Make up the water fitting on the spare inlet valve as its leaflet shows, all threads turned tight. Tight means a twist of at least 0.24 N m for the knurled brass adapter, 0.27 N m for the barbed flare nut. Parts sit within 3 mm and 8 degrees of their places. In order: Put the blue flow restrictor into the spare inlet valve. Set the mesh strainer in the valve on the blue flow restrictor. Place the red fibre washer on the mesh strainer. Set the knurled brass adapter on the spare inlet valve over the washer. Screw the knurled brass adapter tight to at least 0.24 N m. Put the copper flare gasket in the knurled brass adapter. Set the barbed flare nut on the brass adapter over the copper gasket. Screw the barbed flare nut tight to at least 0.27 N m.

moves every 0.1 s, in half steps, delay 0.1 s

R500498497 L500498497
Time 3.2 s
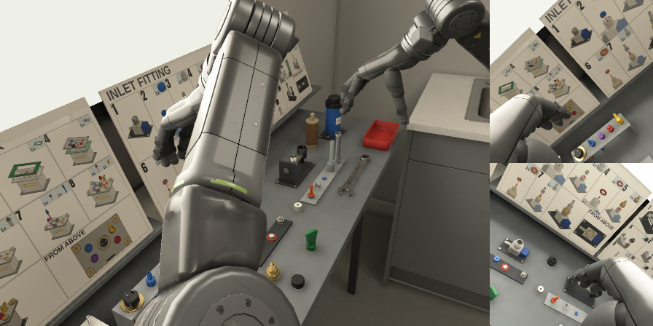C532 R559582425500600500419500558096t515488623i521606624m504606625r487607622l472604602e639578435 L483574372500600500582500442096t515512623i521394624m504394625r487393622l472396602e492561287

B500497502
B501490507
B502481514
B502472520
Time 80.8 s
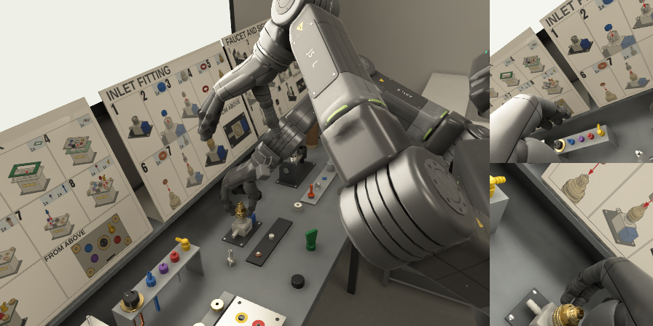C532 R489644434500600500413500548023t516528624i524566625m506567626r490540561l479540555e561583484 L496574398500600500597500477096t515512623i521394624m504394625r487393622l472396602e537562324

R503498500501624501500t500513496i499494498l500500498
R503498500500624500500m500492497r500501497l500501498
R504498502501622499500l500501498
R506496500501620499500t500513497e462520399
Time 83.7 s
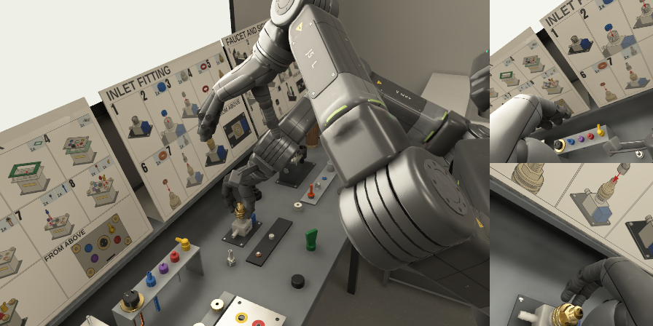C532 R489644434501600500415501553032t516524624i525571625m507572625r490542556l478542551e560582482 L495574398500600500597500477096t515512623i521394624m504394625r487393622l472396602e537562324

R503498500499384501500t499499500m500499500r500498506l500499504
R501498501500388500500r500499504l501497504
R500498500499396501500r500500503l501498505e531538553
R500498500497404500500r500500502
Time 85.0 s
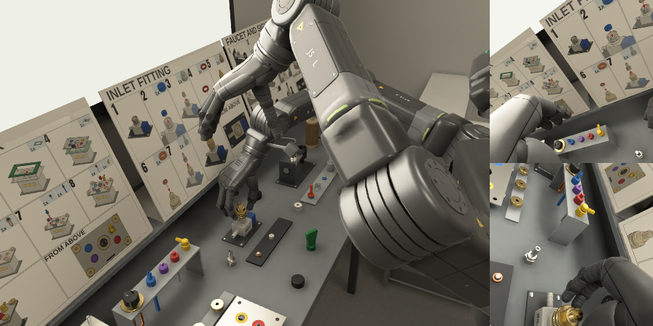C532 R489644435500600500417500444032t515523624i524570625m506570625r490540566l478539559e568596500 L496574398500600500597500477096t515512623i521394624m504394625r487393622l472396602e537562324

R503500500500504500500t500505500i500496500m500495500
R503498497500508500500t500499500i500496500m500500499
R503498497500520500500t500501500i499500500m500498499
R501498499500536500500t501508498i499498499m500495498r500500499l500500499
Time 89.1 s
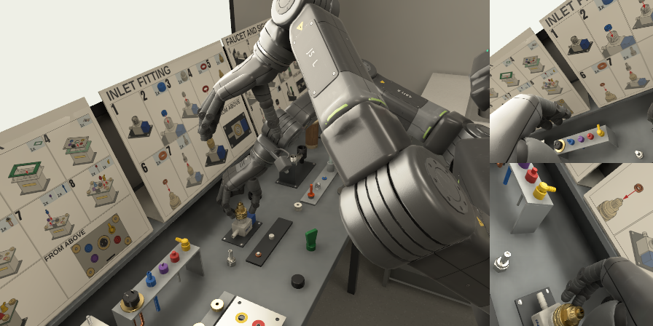C532 R490644434500600501404500471032t515523624i524571626m506571626r490540563l479540558e568593499 L496574398500600500597500477096t515512623i521394624m504394625r487393622l472396602e537562324

R500498500499448501500r500500502
hold
hold
hold
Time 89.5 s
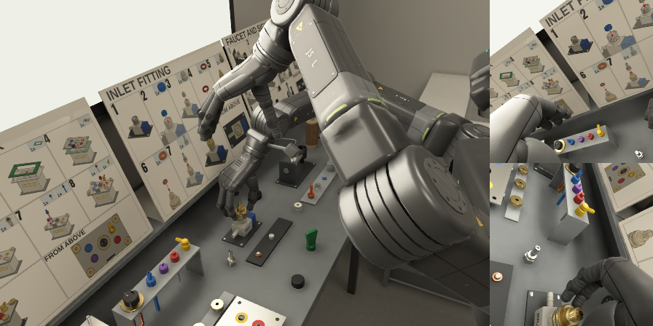C532 R490644435500600500417500444032t515523624i524571626m506571626r490540566l478540559e568597500 L495574398500600500597500477096t515512623i521394624m504394625r487393622l472396602e537562324

hold
Ri499498500m500499500
Rt500504500i499494500m500494500
hold
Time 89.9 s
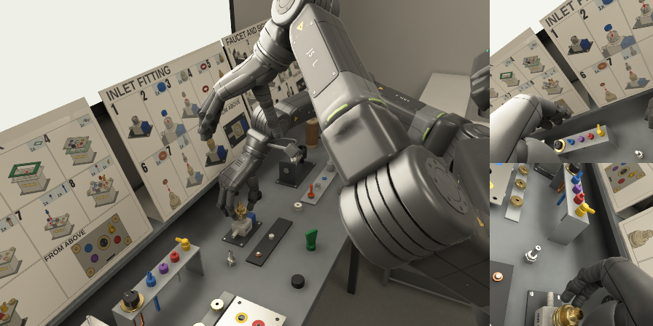C532 R490644435500600500417500444029t515524624i524568626m506569626r490540566l478540559e568597500 L496574398500600500597500477096t515512623i521394624m504394625r487393622l472396602e537562324

R501498499501504499500t500504500i500494500m500494500
R501498499501508499500t499500500i500498499m500498499e499490496
R501498499500520500500t500507499i500496499m500496498r500500499l501500499e502482496
R504500499500536500500t501514497i499494498m500493497r500500497l500500497
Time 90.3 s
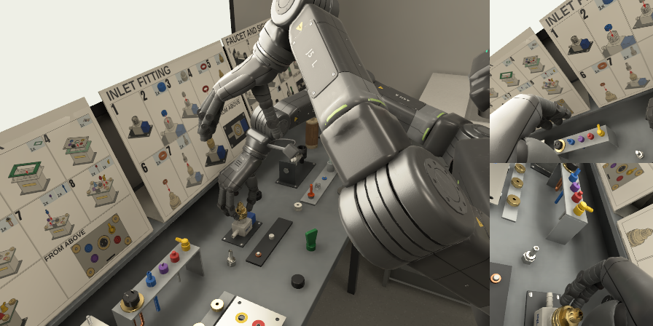C532 R489645434500600500414500449025t515526624i524565625m506567626r490540565l479540559e568595500 L495574398500600500597500477096t515512623i521394624m504394625r487393622l472396602e537562324

R504498499500560500500t502518495i499492498m500491497l501500497
R503498500500580500500r500500497
R501498499500596500500i498490497m499489496r500500497l501501498e474464455
R501498499500608500500l500500498
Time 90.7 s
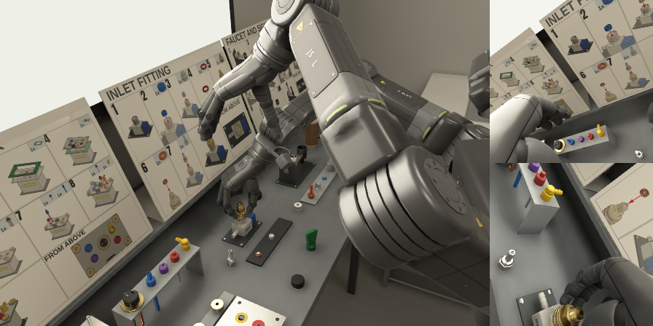C532 R489645434501600500400501497023t515528624i524565626m506567626r490540562l479540556e567588495 L496574398500600500597500477096t515512623i521394624m504394625r487393622l472396602e537562324

R503498500501618501500r500500497l500500498
R503498500501622501500l500500498
R503496500501624499500r500501497l500501498
R503496500501622499500
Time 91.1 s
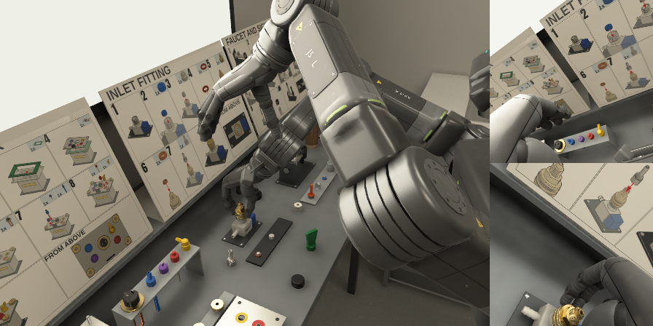C532 R489645434500600500429500571023t516528624i524565625m506566626r490540558l479540553e557583478 L495574398500600500597500477096t515512623i521394624m504394625r487393622l472396602e537562324

R504496499501622499500
R506498500501622501500r499501499l500501498e457518400
R507498499501620501500e465518399
R507496499500620500500
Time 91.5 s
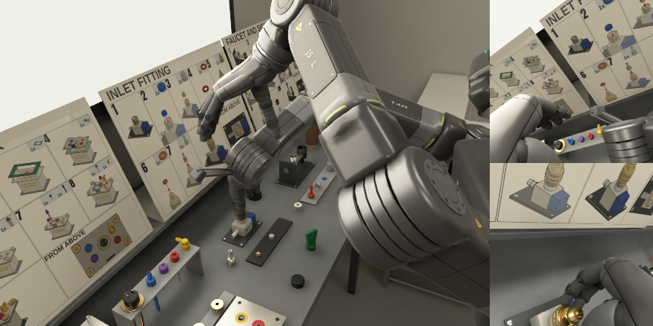C532 R489645435500600500505500600023t516528624i524565625m506566625r490542557l478542551e549586458 L495574398500600500597500477096t515512623i521394624m504394625r487393622l472396602e537562324

R506496497499600499500t501517495m500491497r500501499e480526417
R506496497499558499500
hold
R507498499500502500500
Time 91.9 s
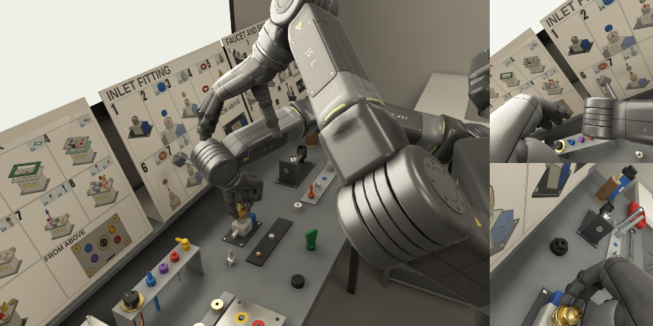C532 R489645435500600500549500587023t517528624i524565626m506566626r490542556l478542551e546589448 L495574398500600500597500477096t515512623i521394624m504394625r487393622l472396602e537561324

hold
R503498500500500500500t499517495r500501500
hold
hold
hold
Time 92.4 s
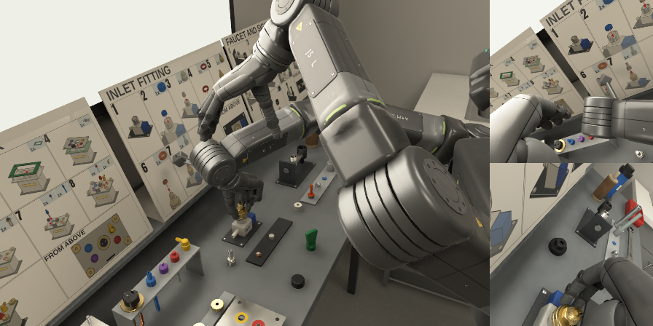C532 R489645435500600501550499587023t516528624i524565625m506566626r490543556l478542551e546589447 L496574398500600500597500477096t515512623i521394624m504394625r487393622l472396602e537562324

R503498500500500500500
hold
hold
hold
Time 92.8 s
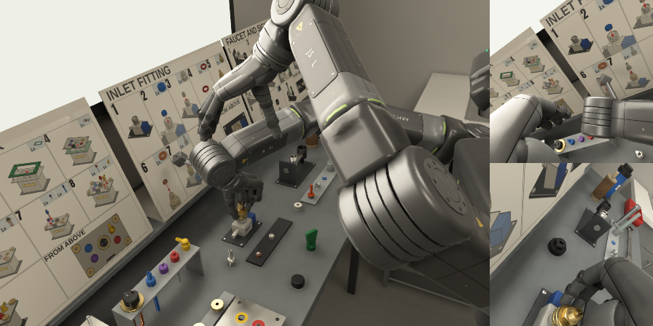C532 R489645435500600501551499586023t516528624i524565625m506566626r490543556l478542551e546590447 L495574398500600500597500477096t515512623i521394624m504394625r487393622l472396602e537562324

hold
R506498500497474500500t500509498i499494499m500495498e502494523
R506496497497446500500t500501500i500499500m500499500
R506496497497414500500t499499500i500501500m500501500
R504496499499392499500t498499500i500501500m500502500
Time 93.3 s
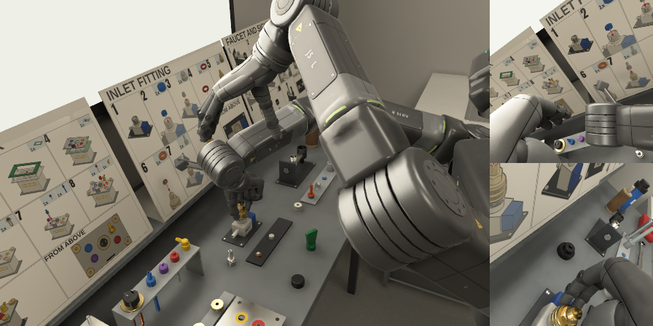C532 R489645434500600501523499597026t517526625i524567626m506567626r490543556l478542551e548586454 L495574398500600500597500477096t515512623i521394624m504394625r487393622l472396602e537562324

R503498500499380499500t499498500i500501500m500502500
R501498501499378499500t500497500i500501500m500503500
R500498500499378501500t500497500i500502499m500503500
R503498500499380501500i499502499
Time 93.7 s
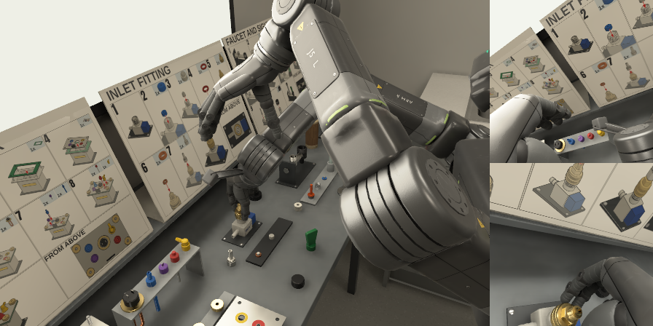C532 R489645434500600500444500583031t516524624i524569626m506570626r490543556l478542551e556579471 L496574398500600500597500477096t515512623i521394624m504394625r487393622l472396602e537562324

R503498500500380500500t499499500r500498502l500499502
R503498500500382500500i500501500r500498504l500499503
R503498500497386500500m500500499r500497504l501498506
R501498501497392500500r500499506l500500504
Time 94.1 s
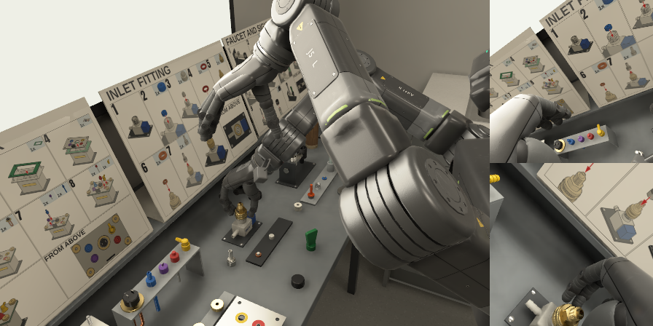C532 R490645434501600501401501516033t516523624i524571625m506571626r490541560l478540554e565584490 L496574398500600500597500477096t515512623i521394624m504394625r487393622l472396602e537562324

R501496501499400501500l500500502
R501498501499406501500r500501503l500500502
R500498500499416501500r500500502
R500498500499444501500r500500502
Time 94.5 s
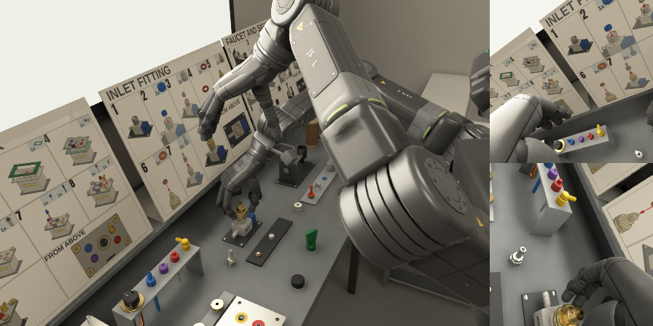C532 R490644434500600500412500453033t515523624i524571625m506571625r490541564l478540558e569593499 L496574398500600500597500477096t515512623i521394624m504394625r487393622l472396602e537562324

R500498500500476500500l500500501
hold
Rl501500501
hold
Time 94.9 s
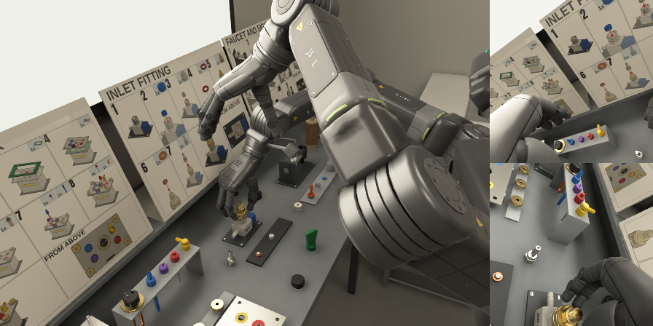C532 R489644435500600500417500444033t515523624i524571625m506571625r490540566l478540559e569595500 L496574398500600500597500477096t515512623i521394624m504394625r487393622l472396602e537562324

Rt500505500i500495500m500495500l501499501
R503500500
R504500499500502500500t500505500i500495500m500495500
R504500499500504500500t499500500i500495500m500501500
